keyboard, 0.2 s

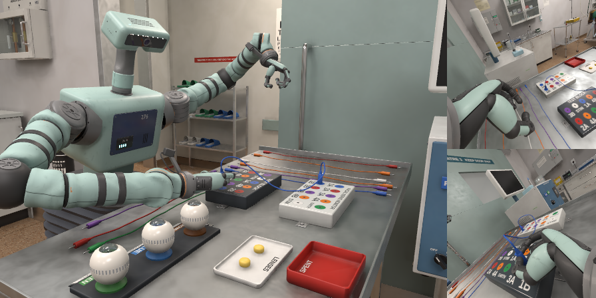R -3 263 887, 33 13 93, 94 1 -34, 0, tips 14 31 90, 17 49 91, 5 38 52. L 171 53 1172, -23 90 -37, -85 0 52, 12, tips 14 -22 90, 14 -56 92, 5 -37 62. Base. Camera 1194, 0 21 98, 100 0 0

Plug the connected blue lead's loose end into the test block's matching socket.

R> a1 f5 w1 i1 x1
